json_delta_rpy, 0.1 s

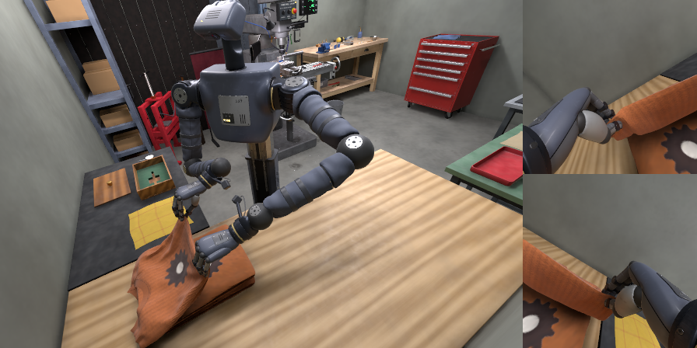R 453 -104 991, 44 -25 -86, 64 -59 50, 2, tips 7 34 124, 22 50 125, 3 51 128, -12 48 122, -27 49 109. L 602 58 991, 28 -42 -86, -64 59 -50, 0, tips 24 -33 123, 21 -50 126, 4 -44 124, -13 -47 122, -28 -49 109. Base. Camera 899 396 1576, -75 -30 -59, -31 95 -10

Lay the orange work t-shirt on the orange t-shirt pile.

{"right": {"position": {"x": -4.1, "y": 3.7, "z": -5.6}, "grip": 0.00}, "left": {"position": {"x": -3.6, "y": 3.8, "z": -5.9}}}
